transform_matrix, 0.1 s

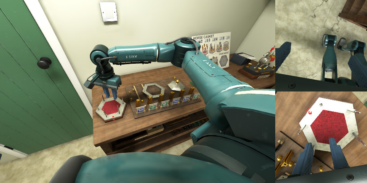R 470 -98 123, -1 0 -100, 73 68 -1, 31. L 304 263 233, 1 0 -100, 0 -100 0, 110. Base. Head -29 43. Camera 101 -41 485, 63 -36 -69, -49 -87 0
right matrix: -0.681 0.732 -0.010 0.470 0.732 0.681 -0.004 -0.098 0.004 -0.010 -1.000 0.123; gripper: 0.031
left matrix: 1.000 0.001 0.007 0.304 0.001 -1.000 0.004 0.263 0.007 -0.004 -1.000 0.233; gripper: 0.110
base: 0.000 0.000 0.000
head: -0.514 0.758

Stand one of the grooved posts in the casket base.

right matrix: -0.437 0.899 -0.009 0.455 0.899 0.437 -0.013 -0.137 -0.008 -0.014 -1.000 0.122
left matrix: 1.000 0.001 0.007 0.304 0.001 -1.000 0.005 0.263 0.007 -0.005 -1.000 0.233
